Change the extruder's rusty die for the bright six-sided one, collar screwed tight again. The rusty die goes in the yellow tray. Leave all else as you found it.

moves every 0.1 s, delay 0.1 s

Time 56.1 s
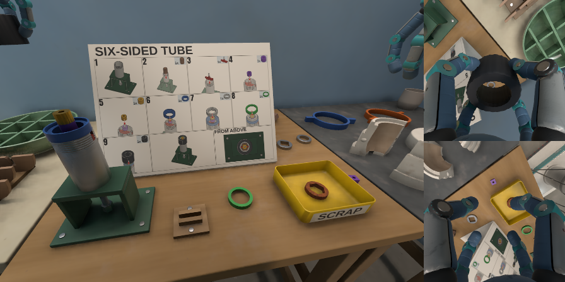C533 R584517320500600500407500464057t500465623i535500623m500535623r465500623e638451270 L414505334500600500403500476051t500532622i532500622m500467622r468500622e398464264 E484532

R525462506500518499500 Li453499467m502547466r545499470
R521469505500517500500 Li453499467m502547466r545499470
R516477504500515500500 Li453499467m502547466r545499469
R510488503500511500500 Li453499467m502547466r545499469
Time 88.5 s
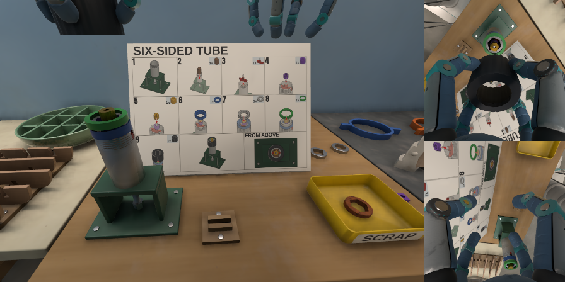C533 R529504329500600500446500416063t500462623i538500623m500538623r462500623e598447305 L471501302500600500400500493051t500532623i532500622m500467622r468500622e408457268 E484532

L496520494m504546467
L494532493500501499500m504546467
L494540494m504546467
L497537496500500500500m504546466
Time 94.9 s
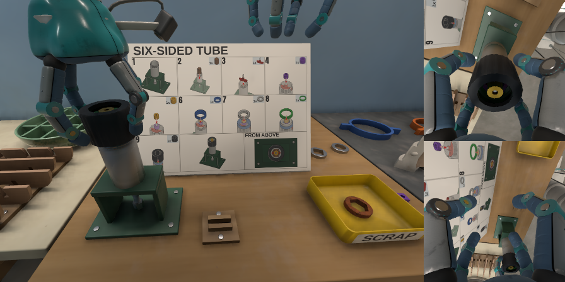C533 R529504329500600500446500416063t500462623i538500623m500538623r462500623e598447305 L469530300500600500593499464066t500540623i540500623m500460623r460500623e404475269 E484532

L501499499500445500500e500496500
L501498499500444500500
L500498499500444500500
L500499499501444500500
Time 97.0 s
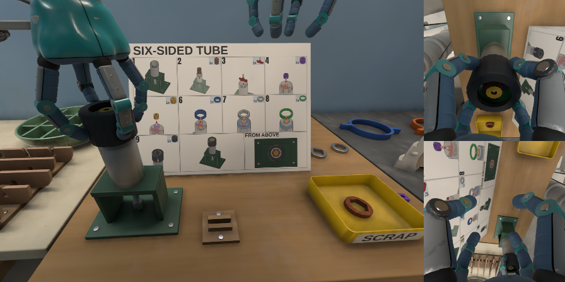C533 R529504329500600500446500416063t500462623i538500623m500538623r462500623e598447305 L469531300500600500429500570052t500532623i533500623m500467623r467500623e403473268 E484532

L500498499500553500500r547500467
L501498499500555500500
L501498499500556500500
L500498499500556500500
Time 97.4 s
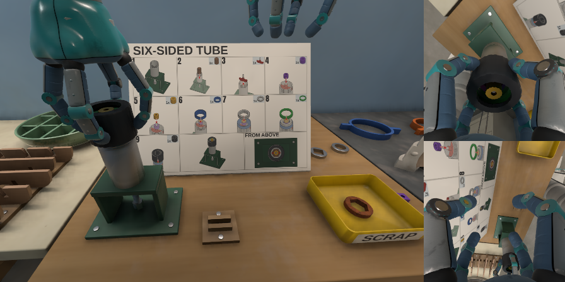C533 R529504329500600500446500416063t500462623i538500623m500538623r462500623e598447305 L469531300500600500484500599051t500532622i533500622m500467622r468500622e404474269 E484532

L500498499500556500500
L500498499500556500500
L500498499500556500500
L500498499499556500500
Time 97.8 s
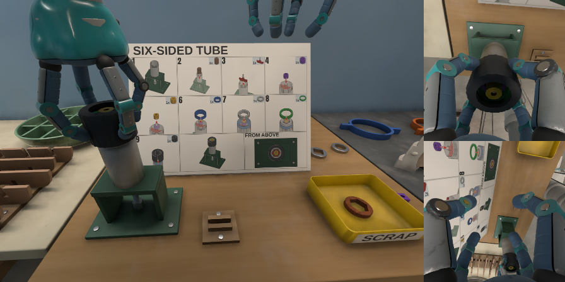C533 R529504329500600500446500416063t500462623i538500623m500538623r462500623e598447305 L469531300500600500570500571051t500532622i533500622m500467622r468500622e404474269 E484532

L500498499499556500500
L500498499500556500500
L500498499500556500500
L500498499500556500500
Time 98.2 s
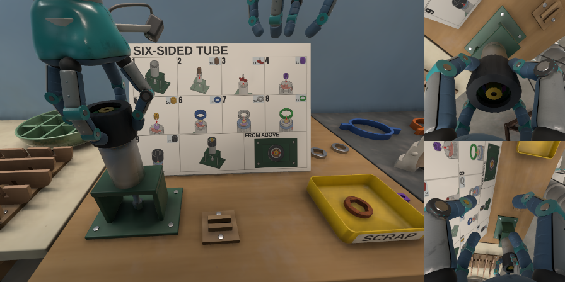C533 R529504329500600500446500416063t500462623i538500623m500538623r462500623e598447305 L469531299500600500600500496051t500532622i533500622m500467622r468500622e404474269 E484532

L500498500499556500500
L500498500499556500500
L500498499500556500500
L500498499500556500500
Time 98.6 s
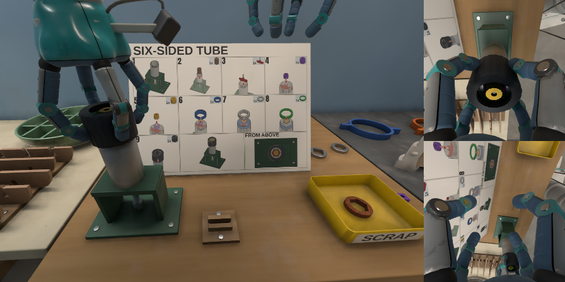C533 R529504329500600500446500416063t500462623i538500623m500538623r462500623e598447305 L469531300500600500565500424051t500532622i533500622m500467622r468500622e404474269 E484532

L501498500500556500500
L501498500500556500500
L501498499500556500500
L501498499500555500500
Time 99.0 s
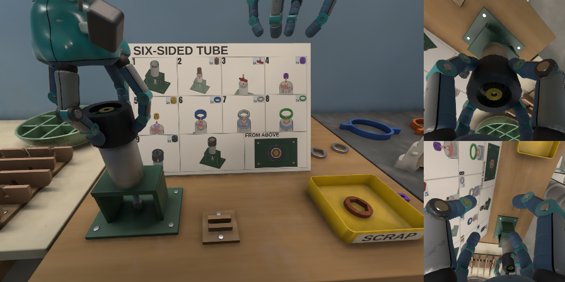C533 R529504329500600500446500416063t500462623i538500623m500538623r462500623e598447305 L469531300500600500487500401051t500532622i533500622m500467622r468500622e403475269 E484532

R501499499 L501498499500548500500
L501498499500538500500t500466481i455500471m500545471r546500470
L501498499500524500500t500482493i475500490m500525490r526500490
Lt500501500i500500501m500500501r500500501
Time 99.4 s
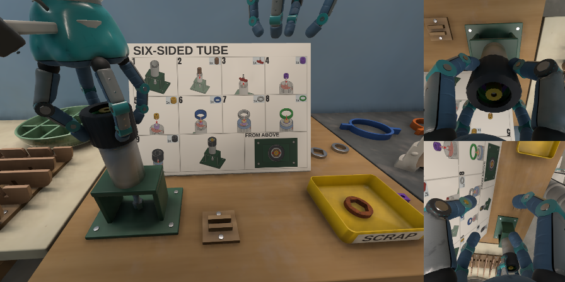C533 R529504329500600500446500416063t500462623i538500623m500538623r462500623e598447305 L469531299501600500426500432051t500532622i533500622m500467622r468500622e403475268 E484532

Lt500502500i501500500m500499500r499500500
Lt500502500i502500500m500498500r498500500
L500499499500493501500t500502500i503500500m500497500r497500500
L500499499500482501500t500505500i505500500m500495500r495500500
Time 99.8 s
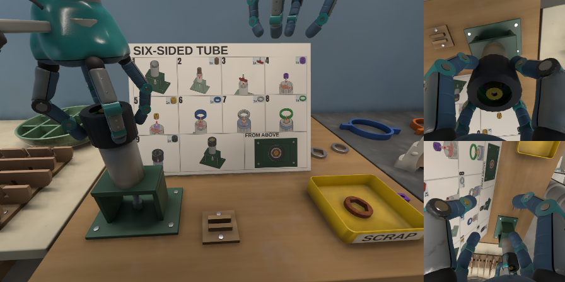C533 R529504329500600500446500416063t500462623i538500623m500538623r462500623e598447305 L469531300501600500421501439056t500535623i535500623m500465623r465500623e403475268 E484532

L500499499500467500500m500495500r495500500
L500499499500454500500m500497500
L500499499500447500500r498500500
L501499500500445500500
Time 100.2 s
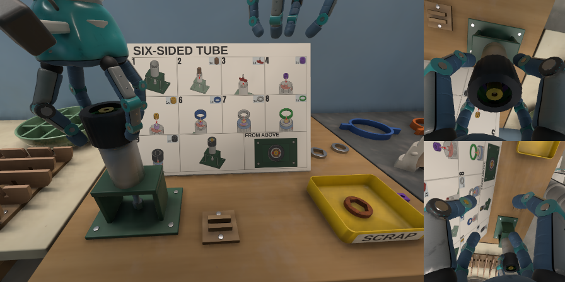C533 R529504329500600500446500416063t500462623i538500623m500538623r462500623e598447305 L469531300500600500456500410066t500540623i539500623m500460623r460500623e404475269 E484532

L500498500501444500500
L500498499501444500500
L500498499500444500500
L500499499500444500500
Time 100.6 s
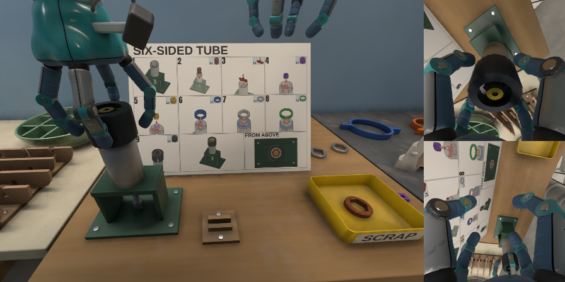C533 R529504329500600500446500416063t500462623i538500623m500538623r462500623e598447305 L469531300500600500536500407066t500540623i540500623m500460623r460500623e403475269 E484532

L500499499500444500500
L500499499500444500500
L500499499500444500500
L501499499500445501500
